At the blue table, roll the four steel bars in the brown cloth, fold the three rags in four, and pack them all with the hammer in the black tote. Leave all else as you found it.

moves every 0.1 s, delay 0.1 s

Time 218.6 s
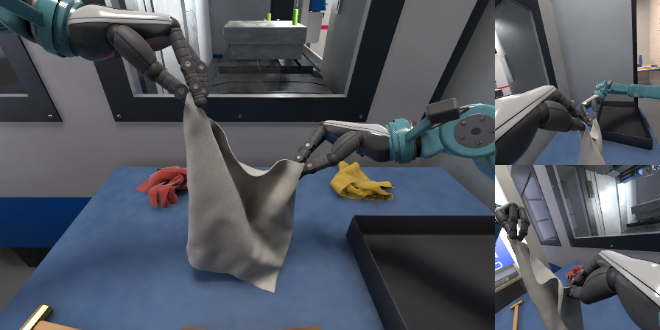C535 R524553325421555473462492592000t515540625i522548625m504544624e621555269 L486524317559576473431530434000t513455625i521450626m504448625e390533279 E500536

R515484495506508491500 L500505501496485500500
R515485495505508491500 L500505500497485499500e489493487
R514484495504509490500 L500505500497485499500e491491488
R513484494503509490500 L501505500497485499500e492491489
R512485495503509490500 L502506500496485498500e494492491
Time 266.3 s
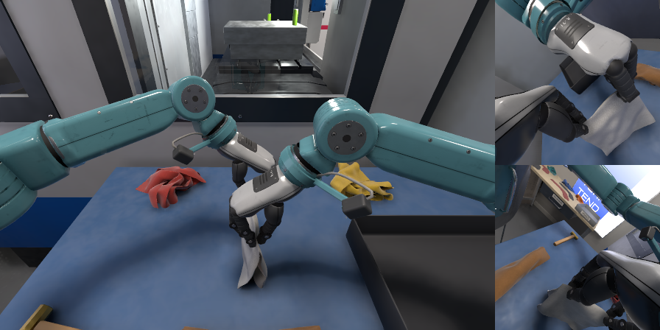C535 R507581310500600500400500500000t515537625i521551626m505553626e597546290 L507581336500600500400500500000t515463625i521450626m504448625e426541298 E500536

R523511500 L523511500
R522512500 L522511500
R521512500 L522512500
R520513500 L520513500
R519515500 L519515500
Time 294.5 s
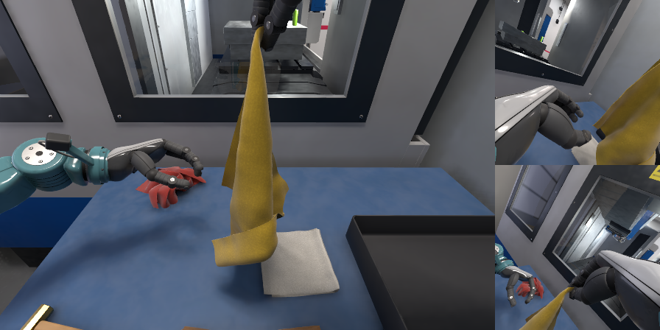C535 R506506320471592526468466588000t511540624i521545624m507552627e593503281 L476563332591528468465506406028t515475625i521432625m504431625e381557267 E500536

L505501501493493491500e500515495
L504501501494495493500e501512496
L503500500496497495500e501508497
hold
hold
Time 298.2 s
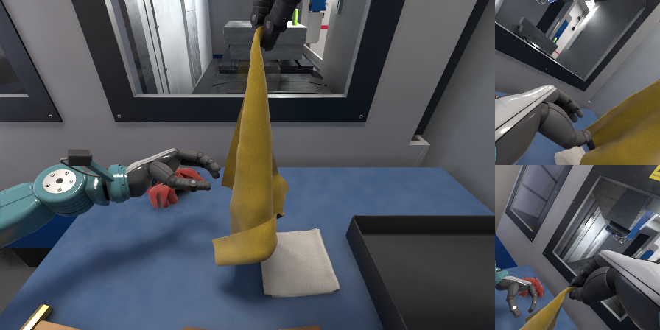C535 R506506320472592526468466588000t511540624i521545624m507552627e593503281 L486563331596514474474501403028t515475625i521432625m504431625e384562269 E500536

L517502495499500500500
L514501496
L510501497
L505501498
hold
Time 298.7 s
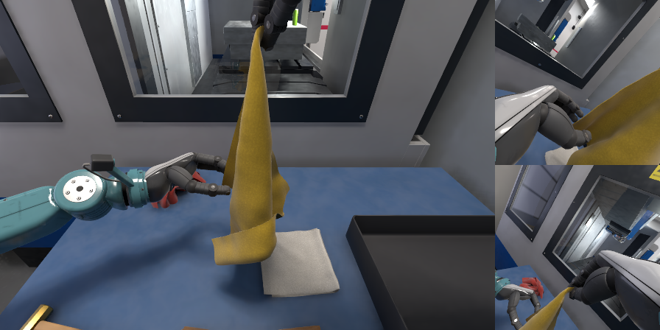C535 R506506320472592526468466588000t511540624i521545624m507552627e593503281 L493564328596513474474500403028t515475625i521432625m504431625e385561272 E500536

hold
Lt500496500i500502500m500502500
Lt500494500i500504500m500504500
Lt500494500i500504500m500504500
Lt500495500i500505500m500504500
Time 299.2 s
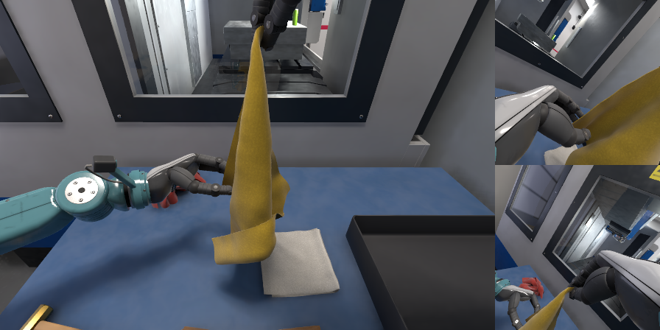C535 R506506320472592526468466588000t511540624i521545624m507552627e593503281 L494564328596514474474500403020t515470625i521435625m504435625e385561272 E500536

Lt500495500i500505500m500504500
Lt500495500i500505500m500504500
Lt500495500i500505500m500504500
Lt500495500i500505500m500504500
Lt500495500i500505500m500504500
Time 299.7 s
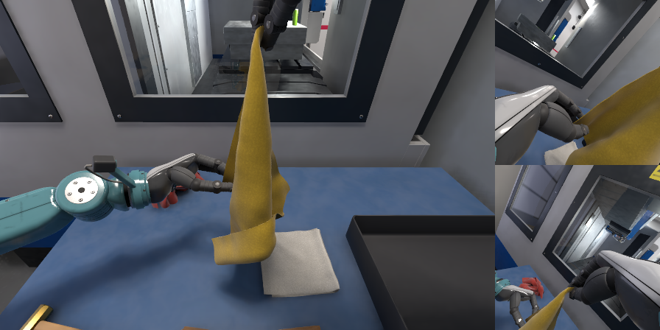C535 R506506320472592526468466588000t511540624i521545624m507552627e593503281 L494564328596514474474500403006t516463625i521443625m504440625e385561272 E500536

Lt499495500i500505500m500504500
Lt499495500i500505500m500505500
Lt500493499i500506499m500505500
Lt500493499i500507498m500505500
Lt500497499m500506500
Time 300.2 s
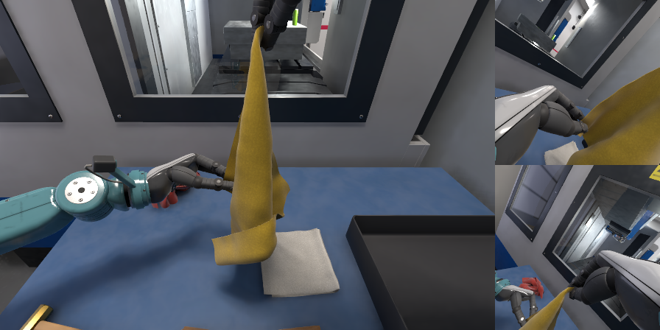C535 R506506320472592526468466588000t511540624i521545624m507552627e593503281 L494564328596514474474500403000t515460626i521446626m504446626e385561272 E500536

Li500503499m500506499
Lt500496498i499503499m500502499
Lt501484494i499510496m501503497
Lt503473489i498517493m501507496
Lt504466484i497522489m501510494
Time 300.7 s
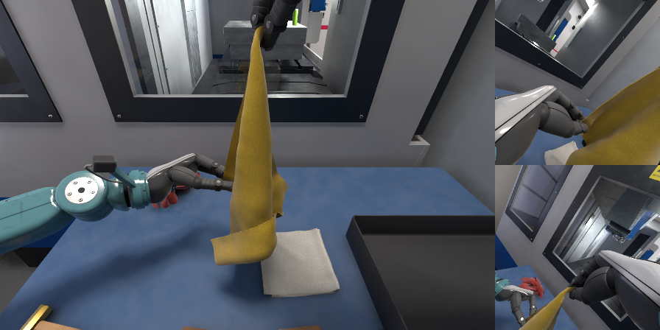C535 R506506320472592526468466588000t511540624i521545624m507552627e593503281 L494564328596514474474500403000t515459625i522448626m504449625e385561272 E500536

Li496521490m501510495
hold
hold
Li496521490
hold
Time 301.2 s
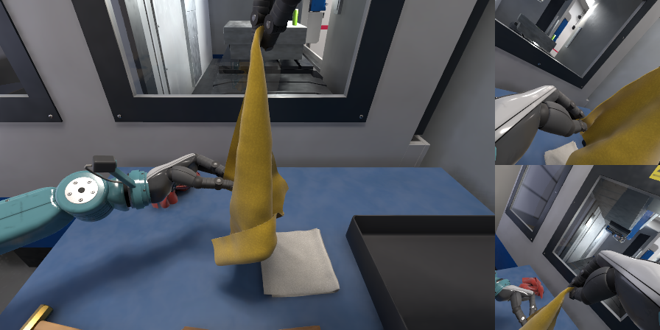C535 R506506320472592526468466588000t511540624i521545624m507552627e593503281 L494564328596514474474500403000t515458625i523448626m505450625e385561272 E500536

hold
hold
hold
hold
hold
hold
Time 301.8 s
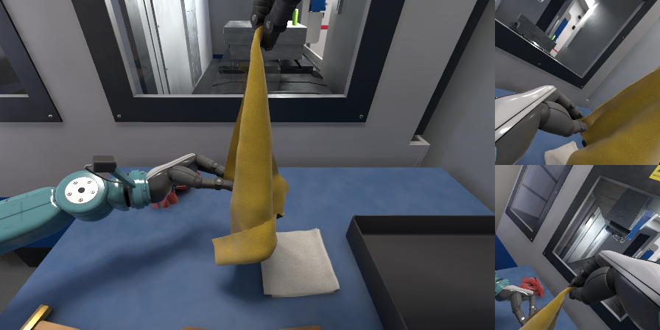C535 R506506320472592526468466588000t511540624i521545624m507552627e593503281 L494564328596514474474500403000t514458625i522448626m505450625e385561272 E500536

hold
R500500501500501499500 L496497500501499502500
R499501502499502498500 L492495501501499503500
R498501503499502498500 L487492501501499505500
R498502504499502497500 L484490501501499507500
R498503505499503497500 L479487501502498509500
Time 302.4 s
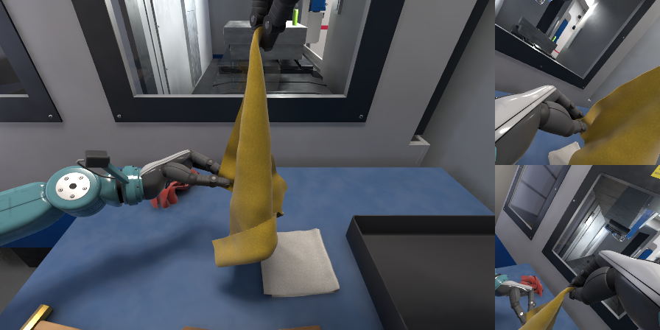C535 R506506321474593525469467589000t511540624i521545624m507552627e591502281 L490562329595519476475500403000t514458625i522448626m505450625e382554270 E500536

R498504506499504496500 L476485501502497511500
R497504506499504496500 L474484502502497512500
R498504506499504495500 L474484502502498512500e490474487
R498504507499504495500 L475484502503498512500e491478486
R497505507498504496500 L475482502503498512500e493480487
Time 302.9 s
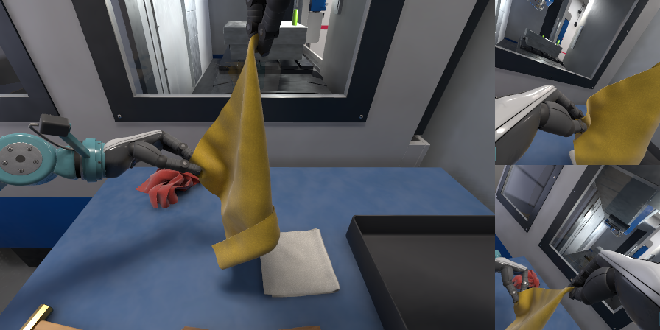C535 R505508324484595525473471592000t511540624i521545624m507552627e586499282 L476555330590539481480500402000t514458625i522448626m505450625e376540263 E500536

R496506507498504496500 L476481503503497512500e496484491
R496508508499504495500 L477482503503497513500e496486491
R496510509499504494500 L478481504503497514500
R496510507499503494500 L479478504504498514500
R496512507499503494500 L480478504504498514500
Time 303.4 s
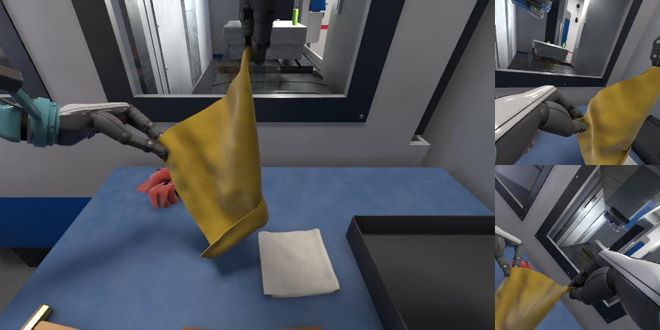C535 R504512328494597523477476594000t510540624i521545624m507552627e579499283 L464546332579560489485501401000t514458625i521448626m505450625e375532259 E500536

R495513509499503495500 L481478505504497515500
R494514509500503495500 L482478505504497515500
R495513509500504494500 L482477504504497515500
R495514509499504494500 L481478504504498515500
R495513509499503494500e486499501 L481479505504498515500
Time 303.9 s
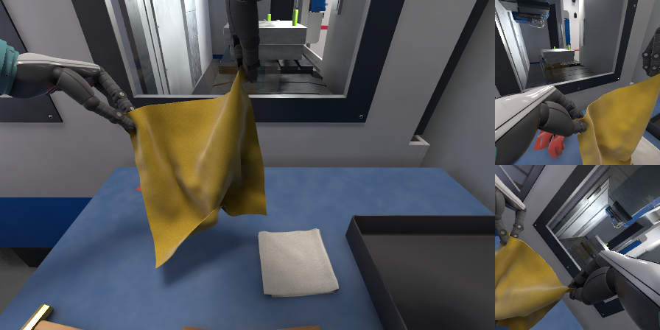C535 R501519333506598522481480596000t510540624i521544624m507554628e572499286 L453535335561579497489505401000t515458625i521448626m505450625e377525260 E500536

R496511508499503495500 L484481504504498513500e506484502
R497509506500502496500 L487484503503498511500
R498507504500502497500 L490488502502498508500
R498505503500501498500 L493492502502499506500
R499503502 L497496501501499503500
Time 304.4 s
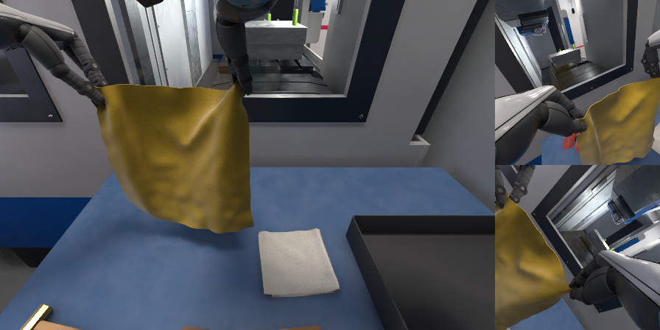C535 R500524336514597520483482597000t510540624i521544624m507554628e567499286 L445527336544590504491509401000t515458625i521448626m505450625e379519260 E500536

hold
R500500500 L500500500
hold
hold
hold
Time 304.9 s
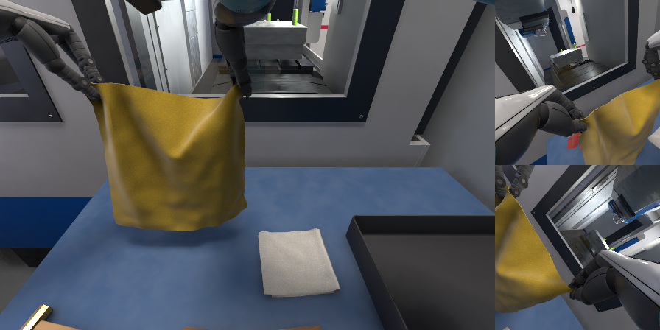C535 R500525336514597520483482597000t510540624i521544624m507554628e567499286 L444526337543590504491509401000t515457625i521448626m505450625e379518260 E500536

hold
hold
hold
hold
hold
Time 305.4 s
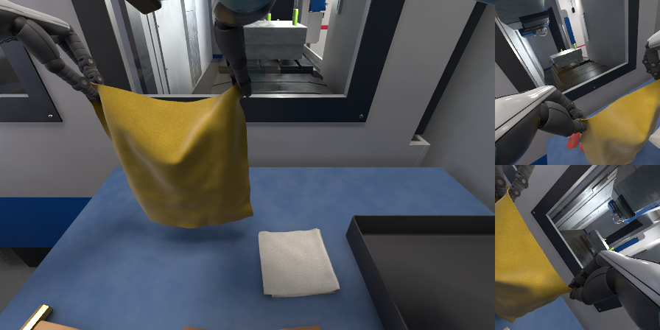C535 R500525336514597520483482597000t510540624i521544624m507554628e567499286 L444526337543590504491509401000t515457625i521448626m505450625e379518260 E500536

hold
hold
hold
hold
hold
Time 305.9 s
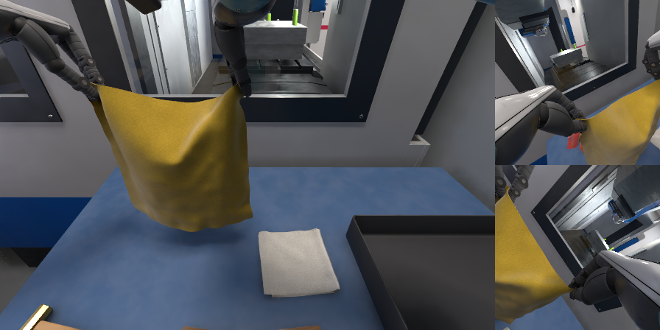C535 R500525336514597520483482597000t510540624i521544624m507554628e567499286 L444526337543590504491509401000t515457625i521448626m505450625e379518260 E500536

hold
hold
hold
hold
hold
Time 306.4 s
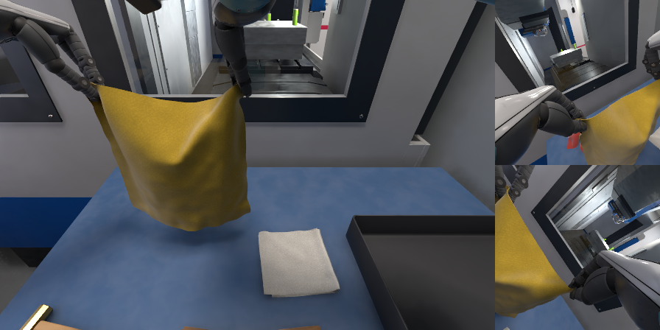C535 R500525336514597520483482597000t510540624i521544624m507554628e567499286 L444526337543590504491509401000t515457625i521448626m505450625e379518260 E500536

hold
hold
hold
hold
hold
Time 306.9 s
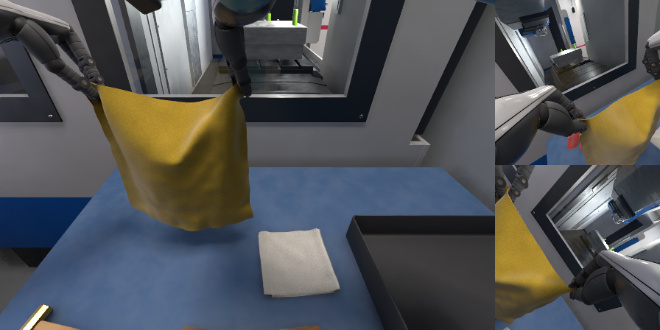C535 R500525336514597520483482597000t510540624i521544624m507554628e567499286 L444526337543590504491509401000t515457625i521448626m505450625e379518260 E500536

hold
hold
hold
hold
hold
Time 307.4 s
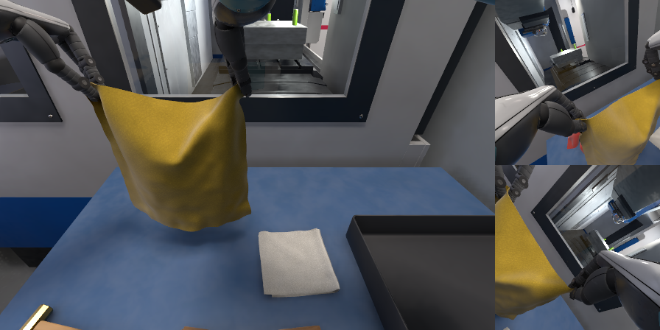C535 R500525336514597520483482597000t510540624i521544624m507554628e567499286 L444526337543590504491509401000t515457625i521448626m505450625e379518260 E500536

hold
hold
hold
hold
hold
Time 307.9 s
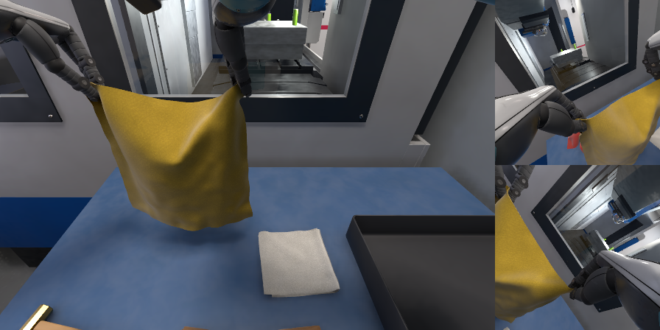C535 R500525336514597520483482597000t510540624i521544624m507554628e567499286 L444526337543590504491509401000t515457625i521448626m505450625e379518260 E500536

hold
hold
hold
R500501502500501499500 L499501503
R499502505 L498502505500500501500
R499503508500500498500 L496504508500499501500
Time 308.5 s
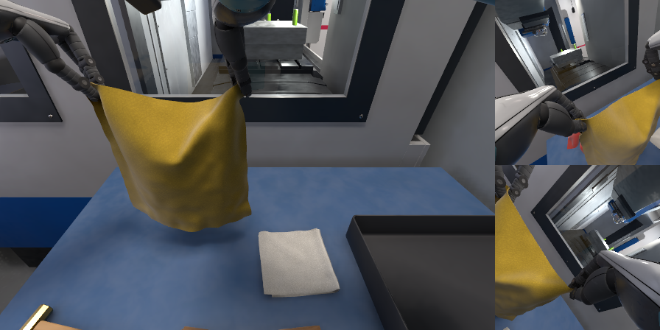C535 R500525337515597520484482597000t510540624i521544624m507554628e566499286 L444526337543590504491509401000t515457625i521448626m505450625e379518261 E500536

R499504510500500498500 L495506510500499501500
R498505512500500498500 L494507512500498502500
R498506514501500497500 L493508514500498502500
R498507515501501497500 L492509515500498502500
R498507516501501497500 L492510516500498502500
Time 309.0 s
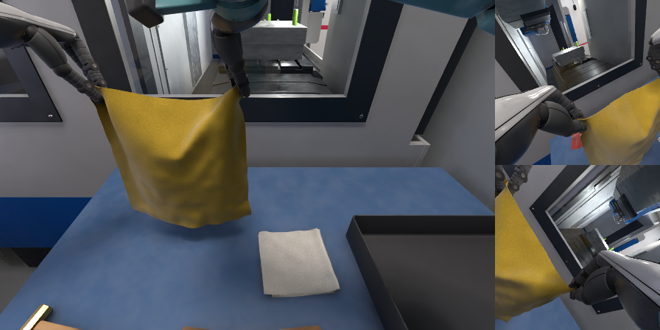C535 R499527343519596520483483597000t510540624i521544624m507554628e562501288 L441530343540591505494508401000t515457625i521448626m505450625e381519263 E500536

R498506516501501497500 L492509516501498502500
R498506515500500497500 L492508516501498502500
R498506515500500497500 L492508515500498502500
R498506515501501497500 L493508515500498502500
R499506514501501497500 L493508513500498502500
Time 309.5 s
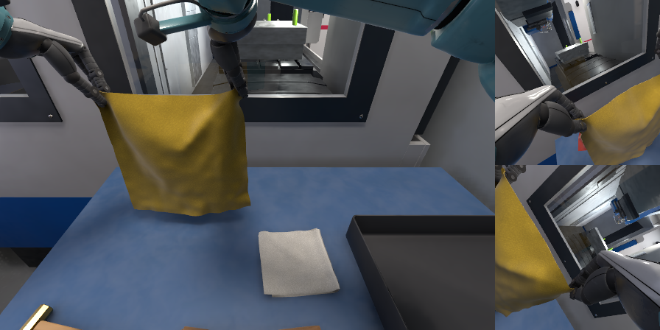C535 R498531351525595520483483597000t510541624i521544624m507554628e556504289 L436534352537593507497508400000t515457625i521448626m505450625e383520267 E500536

R499505511501500498500 L494507511501498502500e503499504
R499503508 L496504509e502497501
R499502505501500499500 L498502506500499501500
R499502503 L498502503
hold
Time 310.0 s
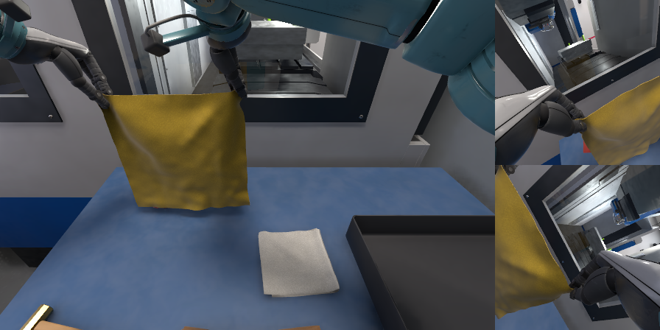C535 R498533356528594522483483597000t510541624i521544624m507554628e553506290 L434537357534594508499508400000t515457625i521448626m505450625e384520269 E500536

R500500500
hold
hold
hold
hold
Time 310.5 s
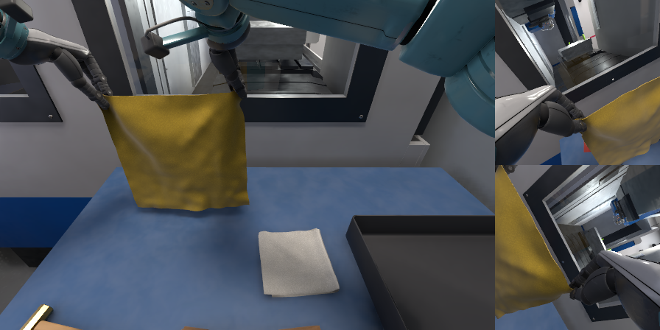C535 R498533356528594522483483597000t510541624i521544624m507554628e553506290 L434537357534594508499508400000t515457625i521448626m505450624e384520269 E500536

hold
hold
hold
hold
hold
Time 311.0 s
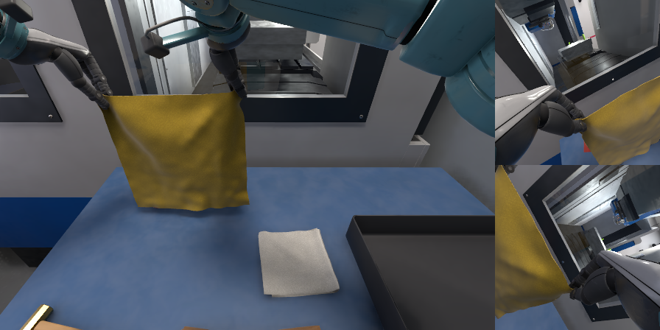C535 R498533356528594522483482597000t510541624i521544624m507554628e553506290 L434537357534594508499508400000t515457625i521448626m505450624e384520269 E500536

hold
hold
hold
hold
hold
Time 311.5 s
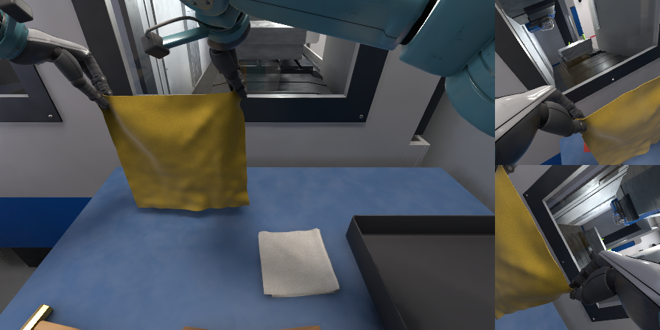C535 R498533356528594522483482597000t510541624i521544624m507554628e553506290 L434537357534594508499508400000t515457625i521448626m505450624e384520269 E500536

hold
hold
R500503499499500500500 L500501499
R500507498499500501500 L500503497
R501511497499500502500 L500506496
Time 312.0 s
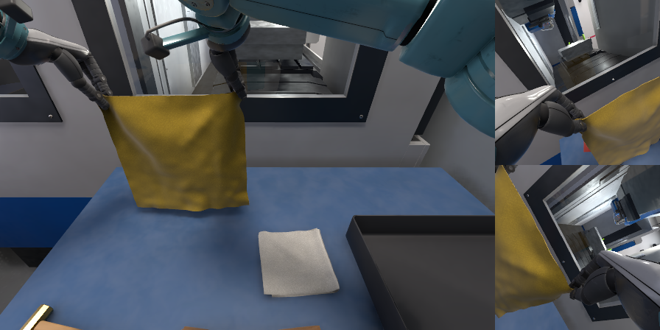C535 R498534356527594521483483597000t510541624i521544624m507554628e554506290 L434538356534594508499509400000t515457625i521448626m505450624e384520268 E500536

R501514495500500502500e509502502 L500508495
R501517491499500502500e512503502 L500509491
R501517488498500502500e512503502 L500510488499499500500
R500516485497499502500 L500510485498499500500
R500515484496500501500 L500511483496500500500
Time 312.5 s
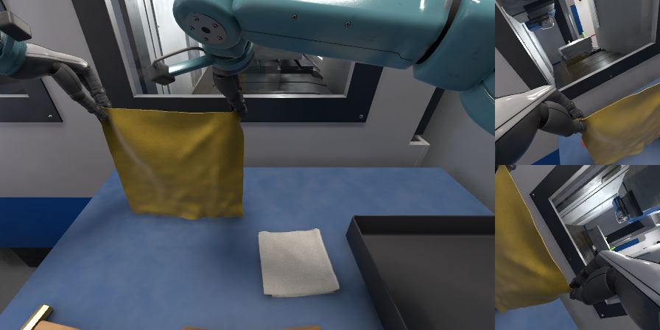C535 R498543351523595519483485597000t510541624i521544624m507554628e559508292 L434543351534594507500507400000t515457625i521448626m505450624e380522265 E500536

R500513482495500500500 L500511481495500501500
R500512479494500499500 L500511479495500501500
R501512479494500499500 L500511479495500502500
R500513480495500499500 L500513480494500503500
R500514481495500499500 L501514481494501504500
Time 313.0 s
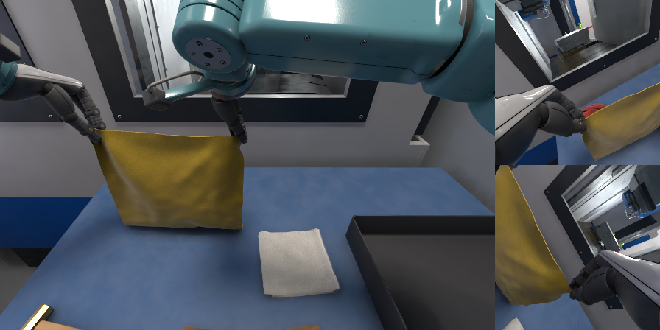C535 R498550340524596511483493598000t510541624i521544624m507554628e562510292 L434549340531595498500498400000t515457625i522447626m505450624e377524260 E500536

R500515481495500499500 L500515481495501504500
R500515481495500499500e501500500 L500515481495500503500
R499516481495500499500 L500516482495500502500
R500516482496499499500 L500516482496500502500
R500517482496499499500 L500517482496500501500
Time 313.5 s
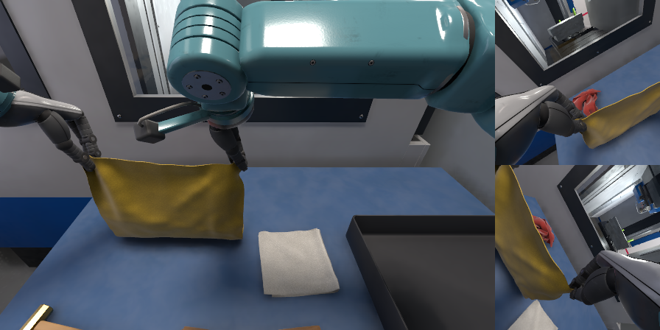C535 R498558330526597503482502598000t510541624i521544623m507554628e563511293 L434557330526596490500490400000t515457625i522447626m505450624e374527256 E500536

R500517482497499499500 L501517483496500501500
R500517482497499499500 L501517483495500500500
R500518483497499500500 L500518483495500500500
R500518483497499500500 L500518483496500500500
R500517483496499500500 L500517483496500500500e496504490
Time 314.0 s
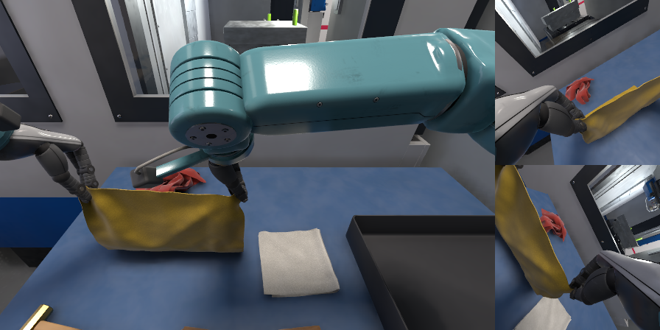C535 R498567320526596499480507598000t510541624i521544623m507554628e564514294 L434567320526595483500483402000t515457625i522447626m505450625e372530252 E500536

R500517483496499500500 L500517483496500500500e497504490
R500518483496499500500 L500518483496500500500e496505490
R500519483496498500500 L500519483496501500500
R500518483496498501500 L500518483496500500500
R500517483496498501500 L500517483496500500500
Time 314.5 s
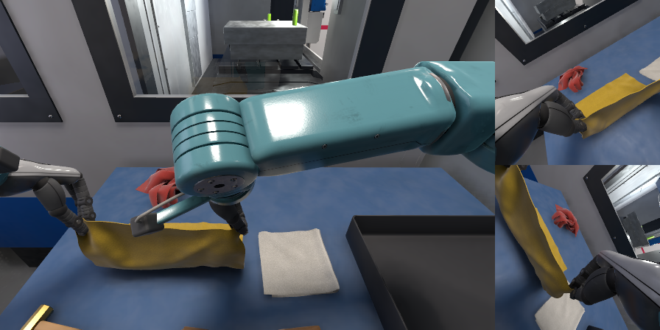C535 R498577311526596493477513597000t510541624i521544623m507554628e564519296 L434577311526594477500476403000t515457625i522447626m505450625e370534247 E500536

R500515486496499501500 L500515486497500500500
R500513489497499501500 L500513489497500500500
R500510491497499501500 L500510491
R500507493 L500507493
L500504496499500500500
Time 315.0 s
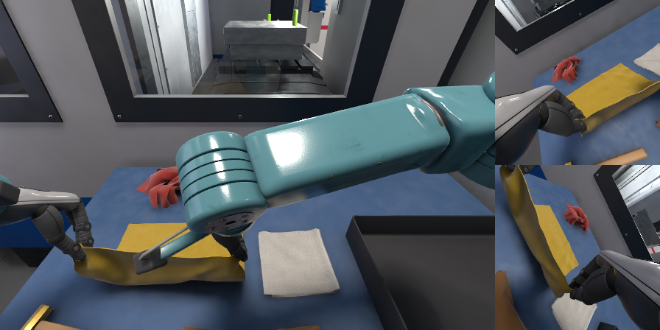C535 R498583305524596488475518595000t510541624i521544623m507554628e565523297 L434583305526593473500472404000t515457625i522447626m505450625e368536244 E500536

R500501499
hold
hold
hold
hold
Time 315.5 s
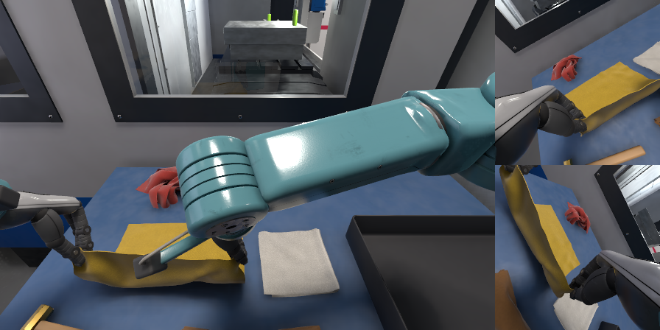C535 R498583305524596488475518595000t510541624i521544623m507554628e565523297 L434583305526592472500471404000t515457625i522447626m505450625e368536244 E500536

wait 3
R500501503499499500500 L499501503
R500502508498498500500 L499502507500499500500
R499504513497498500500 L498503511
R499505516497498500500 L498504514500498500500
R499506519496498501500e503504501 L497506518500497501500
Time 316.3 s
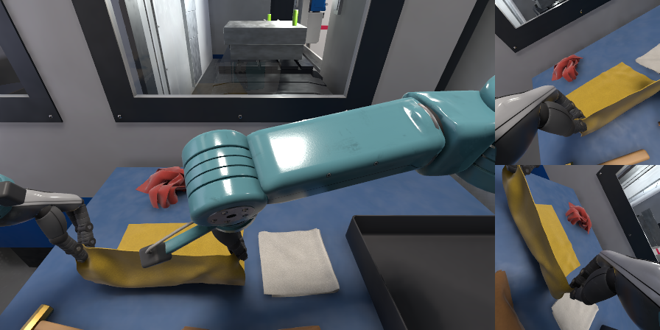C535 R498585308525596486473521594000t510541624i521544623m507554628e566525297 L433584308526592472501471404000t515457625i522447626m505450625e369536246 E500536

R499507523495497501500 L497507521500497501500
R499509525495497501500 L497508522501496501500e506496515
R499510524496497501500 L497509522501496502500
R499511523497497501500 L498510521502496503500
R499512523498497501500 L499512520502497503500
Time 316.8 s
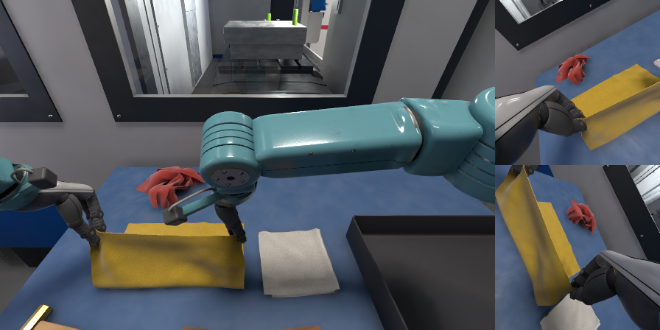C535 R497589320524595479468528590000t510541624i521544623m507554628e566529298 L432588319526593474508472404000t515457625i522447626m505450625e372534254 E500536

R500513522498497501500 L499513520502497502500
R500513521497497501500 L498513519502496502500
R500514521497497501500 L498514519503496503500
R500515521498497501500 L499515518503496503500
R500517519498496502500 L500516517503497503500
